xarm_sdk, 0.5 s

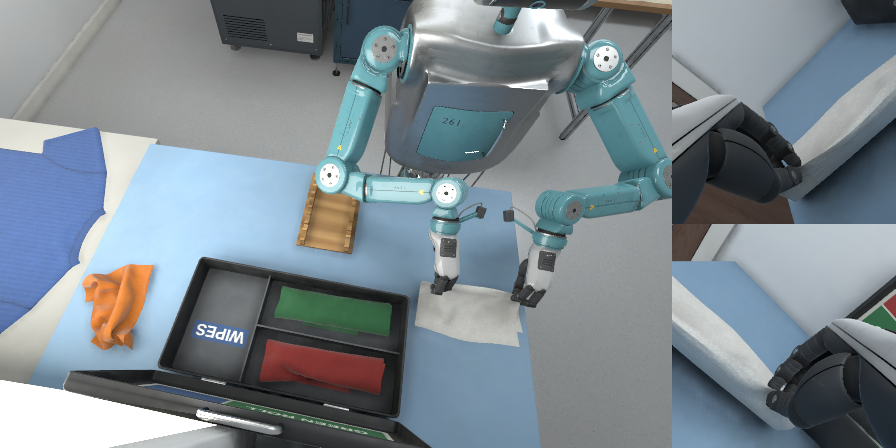R 533 -67 909, 24 0 -97, 97 -2 24, 0, tips 16 43 122, 21 56 124, 4 56 123. L 546 119 908, 24 -3 -97, -96 13 -24, 0, tips 16 -43 123, 21 -55 125, 4 -53 123. Base. Camera 801 -317 1683, -46 0 -89, -6 100 3
right.set_servo_cartesian([533.4, -66.8, 908.9, 166.1, -0.1, 88.6])
right.set_gripper_position(0)
right.move_thumb(15.5, 43.1, 122.2)
right.move_index(21.1, 55.6, 124.1)
right.move_middle(4.1, 55.5, 123.2)
left.set_servo_cartesian([545.9, 118.9, 907.8, -166.2, 0.1, -97.4])
left.set_gripper_position(0)
left.move_thumb(15.7, -42.7, 122.7)
left.move_index(21.3, -54.9, 124.7)
left.move_middle(4.2, -53.2, 123.2)
base.move(0.0, 0.0, 0.0)

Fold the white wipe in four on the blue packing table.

right.set_servo_cartesian([498.3, -64.1, 889.6, 166.2, 0.0, 88.6])
right.move_thumb(16.7, 55.6, 117.3)
right.move_index(19.9, 46.4, 120.7)
right.move_middle(4.2, 54.6, 122.9)
left.set_servo_cartesian([510.6, 121.4, 888.0, -166.3, 0.0, -97.4])
left.move_thumb(17.2, -56.5, 116.7)
left.move_index(20.3, -43.9, 120.3)
left.move_middle(4.3, -51.4, 122.2)
